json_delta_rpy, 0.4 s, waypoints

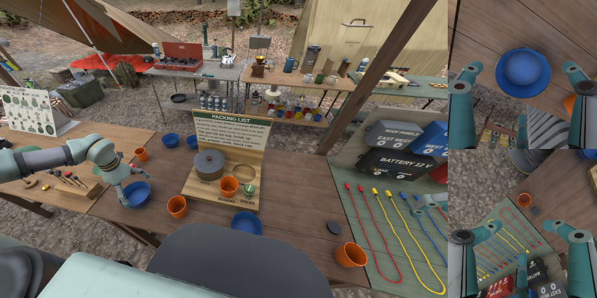R 312 -410 347, 0 0 -100, 94 34 0, 77, tips 0 -47 147, 41 24 146, -40 23 146. L 342 486 100, 0 0 -100, 86 -50 0, 142, tips 0 80 147, 68 -40 147, -69 -40 147. Base. Head 13 45. Camera 104 20 673, 69 15 -71, 22 -98 0

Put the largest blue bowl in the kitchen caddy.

{"right": {"position": {"x": -0.4, "y": 0.3, "z": 0.2}, "grip": 0.55, "thumb": {"thumb_x": 0.0, "thumb_y": -0.3, "thumb_z": 0.0}, "index": {"index_x": 0.6, "index_y": -0.3, "index_z": 0.0}, "middle": {"middle_x": -0.4, "middle_y": 0.1, "middle_z": 0.0}}, "left": {"position": {"x": 0.9, "y": -0.8, "z": -55.0}, "rotation": {"roll": 0.1, "pitch": -0.1, "yaw": 0.1}, "thumb": {"thumb_x": 0.0, "thumb_y": 0.2, "thumb_z": -0.1}, "index": {"index_x": -0.1, "index_y": 0.2, "index_z": 0.3}, "middle": {"middle_x": -0.6, "middle_y": -0.5, "middle_z": -0.3}}, "base": {"forward": -0.1, "left": 0.0, "turn_left": 0.0}, "head": {"pan": -0.2, "tilt": 0.0}}
